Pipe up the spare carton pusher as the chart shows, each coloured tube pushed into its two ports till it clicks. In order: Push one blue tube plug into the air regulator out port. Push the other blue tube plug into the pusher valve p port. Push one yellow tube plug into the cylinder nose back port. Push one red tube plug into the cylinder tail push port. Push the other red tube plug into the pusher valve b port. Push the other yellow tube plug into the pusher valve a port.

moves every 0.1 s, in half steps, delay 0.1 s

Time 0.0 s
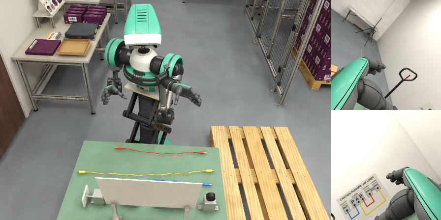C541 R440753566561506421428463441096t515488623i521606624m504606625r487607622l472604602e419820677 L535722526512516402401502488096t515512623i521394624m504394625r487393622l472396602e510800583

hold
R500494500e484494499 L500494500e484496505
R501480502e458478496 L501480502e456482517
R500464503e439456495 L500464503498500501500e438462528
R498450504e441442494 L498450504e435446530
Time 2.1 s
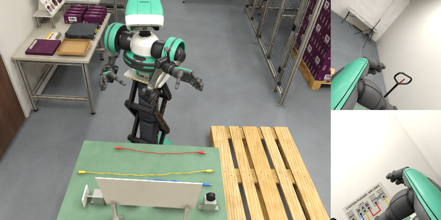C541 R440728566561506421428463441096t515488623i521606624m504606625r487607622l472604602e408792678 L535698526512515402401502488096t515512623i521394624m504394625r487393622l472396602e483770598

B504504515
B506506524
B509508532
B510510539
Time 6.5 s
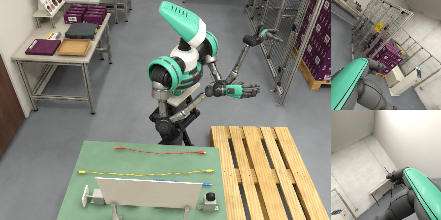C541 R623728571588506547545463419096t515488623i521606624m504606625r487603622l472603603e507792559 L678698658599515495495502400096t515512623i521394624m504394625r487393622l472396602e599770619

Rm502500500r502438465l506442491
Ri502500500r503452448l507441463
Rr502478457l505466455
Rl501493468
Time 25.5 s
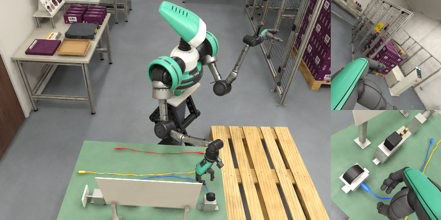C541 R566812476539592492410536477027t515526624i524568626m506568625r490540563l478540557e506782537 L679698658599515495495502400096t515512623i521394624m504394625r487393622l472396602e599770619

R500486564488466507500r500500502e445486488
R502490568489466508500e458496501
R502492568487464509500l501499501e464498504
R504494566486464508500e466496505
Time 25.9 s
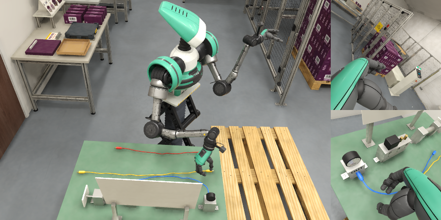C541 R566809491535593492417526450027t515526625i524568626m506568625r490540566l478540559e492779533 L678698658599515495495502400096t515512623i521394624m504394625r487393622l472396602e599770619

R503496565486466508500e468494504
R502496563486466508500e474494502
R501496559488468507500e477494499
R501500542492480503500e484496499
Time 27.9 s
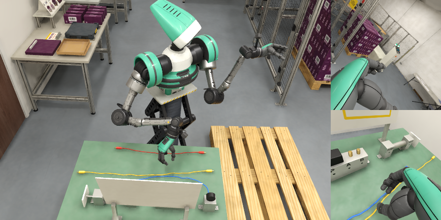C541 R507808503524595478411513455027t515526625i524568626m506568625r490540566l479539560e439777561 L668698599589515458457502410096t515512623i521394624m504394625r487393622l472396602e578770593

B489489432
B491490442
B493492454
B495495466
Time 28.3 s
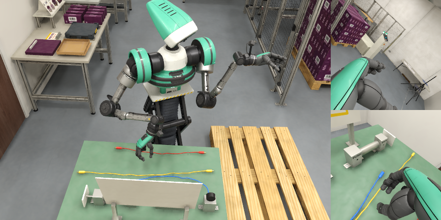C541 R482808509520594474405513471027t515526625i524568626m506568625r490540566l479539560e427777574 L657698577581515444443502418096t515512623i521394624m504394625r487393622l472396602e568770586

B497497480
B499498490
B500497489
B500495477
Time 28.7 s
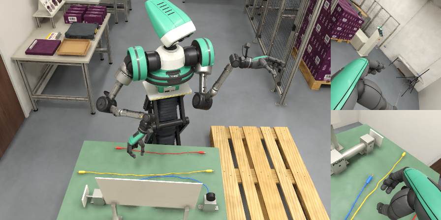C541 R472808512518594473403512478027t515526625i524568626m506568625r490540566l479539560e421777582 L651698568577515438437502422096t515512623i521394624m504394625r487393622l472396602e563770583

B500491463
B499488450
B498486440
B498485431
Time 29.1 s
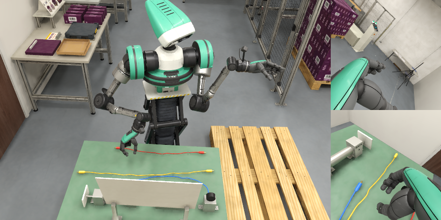C541 R456808517515595471401512489027t515526625i524568626m506568625r490540566l479539560e412777593 L640698551569515429428502430096t515512623i521394624m504394625r487393622l472396602e553770576

B498483424
R501498502 B498482420
B498482419
B498482421
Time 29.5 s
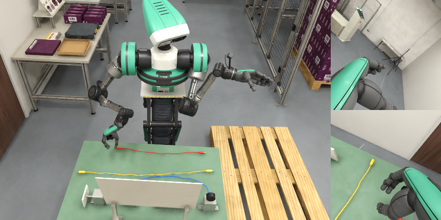C541 R427808531509595469401512510027t515526625i524568626m506568625r490540566l479539560e400777615 L615698525553515416415502447096t515512623i521394624m504394625r487393622l472396602e534770568

B498483425
B498484432
B499487441
B499489452
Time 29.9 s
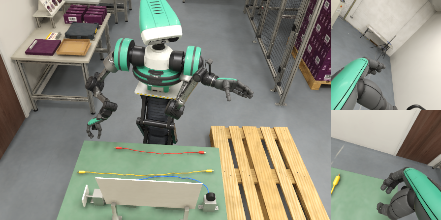C541 R405808547503595467405513528027t515526625i524568626m506568625r490540566l479539560e395777632 L588697508537515408407502463096t515512623i521394624m504394625r487393622l472396602e520770564

B499492465
B499495479
B500498490
B501498489
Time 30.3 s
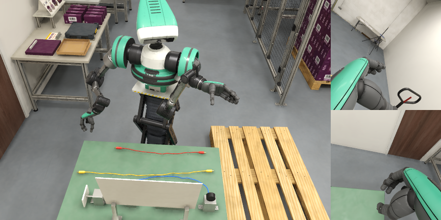C541 R393808559499594467408513538027t515526625i524568626m506568625r490540566l479539560e393777645 L571697500526515405404502474096t515512623i521394624m504394625r487393622l472396602e510770564

B503496479
B505494464
B506491452
B506488441
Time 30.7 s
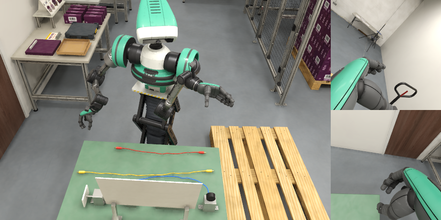C541 R387807566497595468411512545027t515526625i524568626m506568625r490540566l479539560e393777653 L561698494519515403402502481096t515512623i521394624m504394625r487393622l472396602e501770561

B507486432
B508486424
B509485420
B509485418
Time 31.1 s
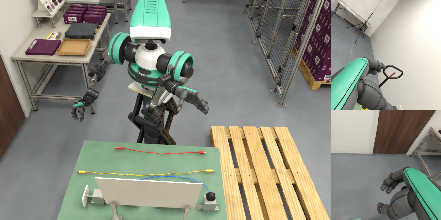C541 R371808587491595469422512561027t515526625i524568626m506568625r490540566l479539560e394777672 L526698483500515401400502501096t515512623i521394624m504394625r487393622l472396602e481770561

B509484420
B508485423
B507486430
B506489438
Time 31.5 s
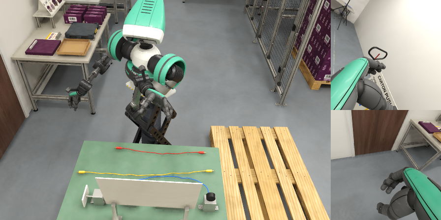C541 R358808614484595472437512577027t515526625i524568626m506568625r490540566l479539560e399777692 L487698478478515404403502523096t515512623i521394624m504394625r487393622l472396602e461770564

B506490449
B505493461
B503495475
hold
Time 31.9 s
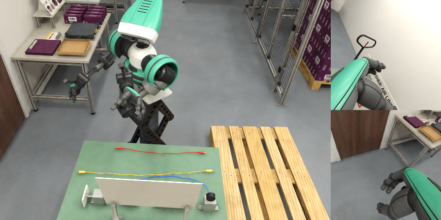C541 R354808632480594474448513585027t515526625i524568626m506568625r490540566l479539560e404777702 L463697479465515407406502535096t515512623i521394624m504394625r487393622l472396602e450770567

hold
hold
hold
hold
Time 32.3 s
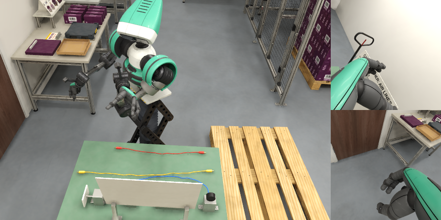C541 R354808633480595474449512585027t515526625i524568626m506568625r490540566l479539560e404777702 L461698480464515408407502536096t515512623i521394624m504394625r487393622l472396602e450770568

hold
hold
Lr500502500
Li501500500m501500500r500520501l501508504
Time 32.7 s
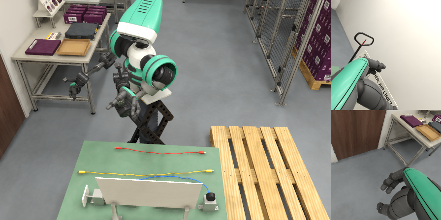C541 R354808633480595474449512585027t515526625i524568626m506568625r490540566l479539560e404777702 L461698480464515408407502536096t515512623i521394624m504394625r487393622l472396602e450770568

Li502500500m502500500r501552487l503537506
Lr502563458l507561486
Li502500500r502543447l506555457
Lr502515460l505527453
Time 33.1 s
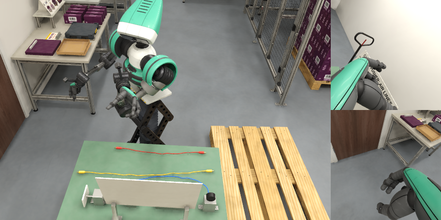C541 R354808633480595474449512585027t515526625i524568626m506568625r490540566l479539560e404777702 L461698480464515408407502536096t515512623i523394624m506394625r489455596l476448601e450770568

Lr501501486
Lr500500498l500499493
L498504497t500498501i500506501m500503500r500500497l500499497
L481522484504506492500t500492501i500511501m500508500l500500498e523520483
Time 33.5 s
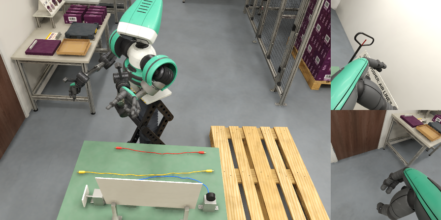C541 R354808633480595474449512585027t515526625i524568626m506568625r490540566l479539560e404777702 L461698480464515408407502536096t515512623i524395624m506394625r490460570l479461562e450770568

L462544471508510484500t500489501i500514501m500512500e548538465
L451570464512514479500t500488501i500512500m500512500e574552456
L451588464515516477500t500488500i500511500m500512500e591556458
L460602472516518474500t500488500i500511500m500512500e607558464
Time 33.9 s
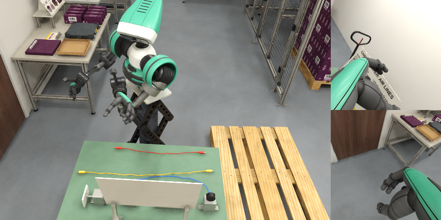C541 R354808633480595474449512585027t515526625i524568626m506568625r490540566l479539560e404777702 L453708474460525412410510543076t515500625i524411626m506407625r490460566l479461559e463779560

L468606484514518475500t500488500i500511500m500512500e619552470
L474610492514518475500t500488500i500512500m500512500e626544475
L478610494515518477500t500489500i500512500m501512500e626530475
L483614497515518477500t500490500i500506500m501512500e613522489
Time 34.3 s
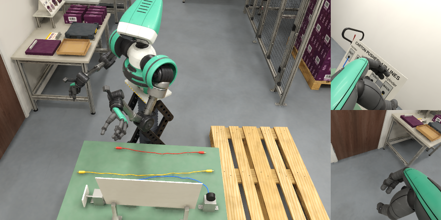C541 R354808633480595474449512585027t515526625i524568626m506568625r490540566l479539560e404777702 L446730471456540420419521555046t515485625i524425626m506422625r490460566l479461559e488788554

L488614501513518478500t500491500i500505500m500505500e591520516
L495614506513518478500t500497500m500504500e573518536
L499612513513516478500t500496500e566516543
L505610521513516478500t500497499i500503499m500503499e566510543
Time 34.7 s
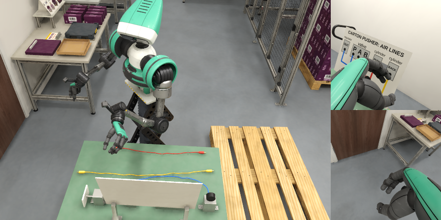C541 R354808633480595474449512585027t515526625i524568626m506568625r490540566l479539560e404777702 L444754471454554430430527566030t515476625i524432626m506431625r490460566l479461559e504792560

L512610526513516478500t500490498i499505499m500506499r500499498l500499498e569506544
L518608531512516476500t500499500i500499500m500501500r500499500l501500500e570502545
L522604536512516476500m500499501l500500501e571496542
L526600543514518475500r500500501e567492548
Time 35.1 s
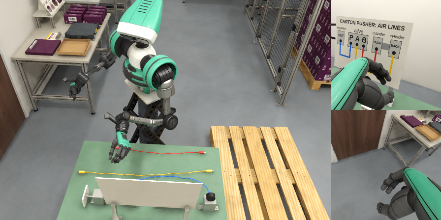C541 R354808633480595474449512585027t515526625i524568626m506568625r490540566l479539560e404777702 L446774476456566438441531575020t515470623i523435625m506435625r490460565l479461558e515792566

L530598548514518475500i500499500e562490554
L535594551516518474500e561484552
L537590554516518474500e565478542
L538588556516520474500e565472532
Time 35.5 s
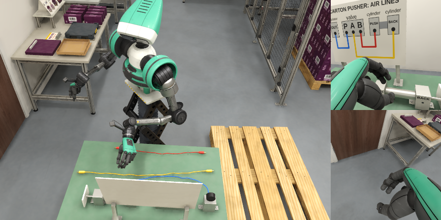C541 R354808633480595474449512585027t515526625i524568626m506568625r490540566l479539560e404777702 L453797488463580452459532585026t515474624i524432625m506433626r490459566l478461560e532789579

L536590553517520473500e559472524
L529592540516518474500e543478511
L521592529514516475500e527484500
L514578519510512480500e516490495
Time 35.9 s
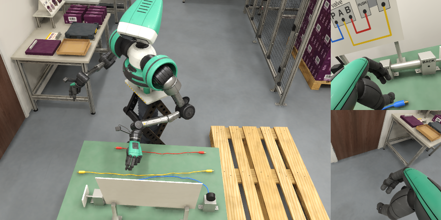C541 R354808633480595474449512585027t515526625i524568626m506568625r490540566l479539560e404777702 L460816497474590465476529593026t515474624i524432625m506433626r490459566l478461560e541784581

L509554513508510487500
L506530508505506494500
hold
hold
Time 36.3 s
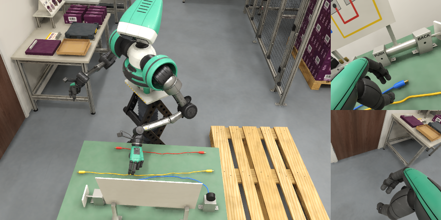C541 R354808633480595474449512585027t515526625i524568626m506568625r490540566l479539560e404777702 L462827500480593471484526595026t515474624i524432625m506433626r490459566l478461560e542783581

hold
hold
hold
L499498498
hold
L499498498
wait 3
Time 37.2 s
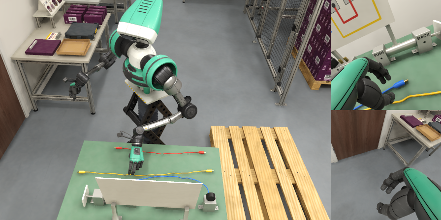C541 R354808633480595474449512585027t515526625i524568626m506568625r490540566l479539560e404777702 L462826500480593471484526595026t515474624i524432625m506433626r490459566l478461560e542783581

L497508485511500495500
L490516470525500490500
L487522458532500486500
L488524459534500485500
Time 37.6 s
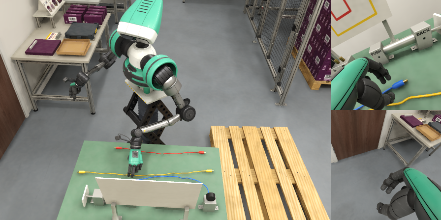C541 R354808633480595474449512585027t515526625i524568626m506568625r490540566l479539560e404777702 L460830496485598484485514598026t515474624i524432625m506433626r490459566l478461560e537786573

L490530465532500486500
L492534476531500488500
L495534486521500492500
L498530494
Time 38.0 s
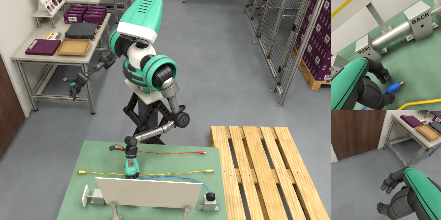C541 R354808633480595474449512585027t515526625i524568626m506568625r490540566l479539560e404777702 L459836491494600504486496599026t515474624i524432625m506433626r490459566l478461560e529788564

L502526499
L501522502
L501522504m500497501
Lm500496502
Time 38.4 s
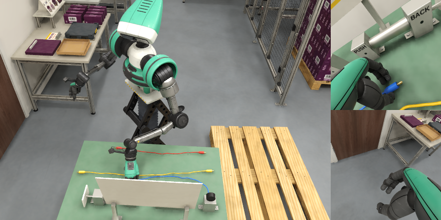C541 R354808634480594474449513585027t515526625i524568626m506568625r490540566l479539560e404777702 L459838490494600502486497599024t515474624i523434625m506435624r490459566l478461560e528788563

Lm500495502
Li501497501m500494502
Li501497502
Lt500495500i501501501m500501502
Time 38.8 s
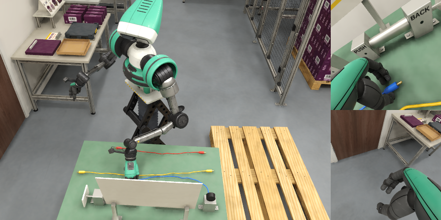C541 R354808633480594474449513585027t515526625i524568626m506568625r490540566l479539560e404777702 L459838490494600502486497599024t515474624i523434624m506435624r490459566l478461560e528788564

Li500502501
Lt500495500i500503500m500503501
L500522507t500497500i500504500m500503501
Lt500498499i500499500m500499500
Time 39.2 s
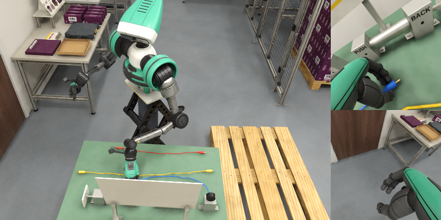C541 R354808633480594474449512585027t515526625i524568626m506568625r490540566l479539560e404777702 L459838489494600502486497599017t515469624i523436625m506437624r490459566l478461560e528788563

Lt501491497i500503499m500502499r500500498l501500498
Lt501482494i499508498m500506498r500500497l501500497
Lt502478492i499511497m500509497
Lr500500497l501500497
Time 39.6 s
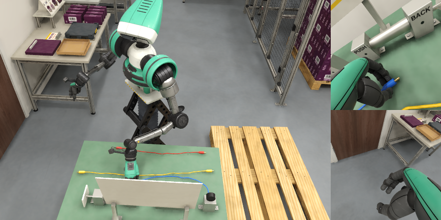C541 R354808633480594474449512585027t515526625i524568626m506568625r490540566l479539560e404777702 L459838489494600502486497599009t516462623i523437624m506439624r490460564l479461557e528788563

Lt502483493r500500497
L500510510l501499498
L500494510r500500497l500500498
L500474507m499509497l500500498
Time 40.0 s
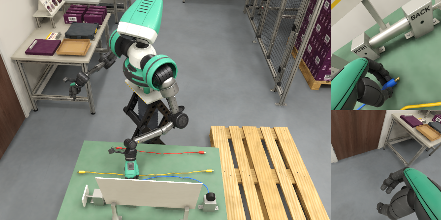C541 R354808633480595474449512585027t515526625i524568626m506568625r490540566l479539560e404777702 L459838490494600504486496599009t516462623i524437624m506438624r490460561l479460555e528788564

L498456501e506494488
L500460500t502483493i498511497r500499497l500499498
L500478500
Lt501484494i499510498m500508497
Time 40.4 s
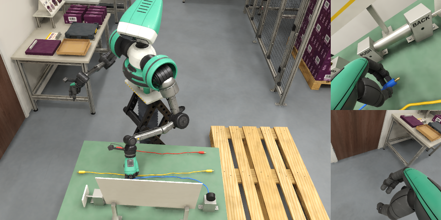C541 R354808633480595474449512585027t515526625i524568626m506568625r490540566l479539560e404777702 L459831491494600504486495599009t516462623i523437625m506439624r491459558l479460552e529787562

Lt501486494i499509497m500507497r499499499l500499499
Lt501487495i499508497m500506497
Lt501490497i499506498m500506498r499499499l500499499
L503496500t502487495i499507498r500499499
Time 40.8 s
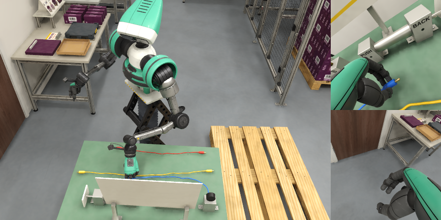C541 R354808633480595474449512585027t515526625i524568626m506568625r490540566l479539560e404777702 L459831491494600504486495599009t515463623i524438625m506439624r490458557l478459551e529787562

L510478500503492500500t503478490i498511496m500510495
L520462500505480504500t504476489i498512496m500511494
L539462499506472508500t504476489i498513495m499513494r500499500
L559474499506466508500
